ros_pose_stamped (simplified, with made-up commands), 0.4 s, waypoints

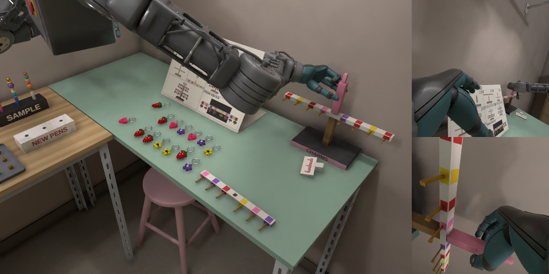R 646 -385 215, 29 -91 -31, 95 30 1, 34, tips 15 22 124, 24 71 125, 7 71 125, -10 40 65. L 242 253 311, 15 -84 -52, -92 7 -38, 96, tips 15 12 123, 21 -106 124, 4 -106 125, -13 -107 122. Base. Camera -165 -914 724, 42 67 -61, 85 -53 0
right_pose: {position: {x: 0.6462, y: -0.3854, z: 0.2149}, orientation: {x: 0.479, y: 0.652, z: -0.345, w: 0.476}}
right_gripper: {position: 0.0345}
right_thumb: {thumb_x: 0.0153, thumb_y: 0.0218, thumb_z: 0.1239}
right_index: {index_x: 0.0242, index_y: 0.0712, index_z: 0.1253}
right_middle: {middle_x: 0.0068, middle_y: 0.0714, middle_z: 0.1250}
right_ring: {ring_x: -0.0100, ring_y: 0.0399, ring_z: 0.0652}
left_pose: {position: {x: 0.2419, y: 0.2535, z: 0.3106}, orientation: {x: 0.523, y: -0.698, z: 0.437, w: 0.221}}
left_gripper: {position: 0.0960}
left_thumb: {thumb_x: 0.0151, thumb_y: 0.0120, thumb_z: 0.1231}
left_index: {index_x: 0.0211, index_y: -0.1057, index_z: 0.1242}
left_middle: {middle_x: 0.0040, middle_y: -0.1062, middle_z: 0.1253}
left_ring: {ring_x: -0.0125, ring_y: -0.1069, ring_z: 0.1215}
base: {forward: 0.0000, left: 0.0000, turn_left: 0.000}

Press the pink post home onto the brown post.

right_pose: {position: {x: 0.6462, y: -0.3850, z: 0.2657}, orientation: {x: 0.479, y: 0.655, z: -0.345, w: 0.472}}
right_gripper: {position: 0.0347}
right_thumb: {thumb_x: 0.0155, thumb_y: 0.0218, thumb_z: 0.1239}
right_index: {index_x: 0.0242, index_y: 0.0711, index_z: 0.1255}
right_middle: {middle_x: 0.0066, middle_y: 0.0714, middle_z: 0.1251}
right_ring: {ring_x: -0.0100, ring_y: 0.0399, ring_z: 0.0660}
left_pose: {position: {x: 0.2419, y: 0.2536, z: 0.3106}, orientation: {x: 0.523, y: -0.698, z: 0.436, w: 0.221}}
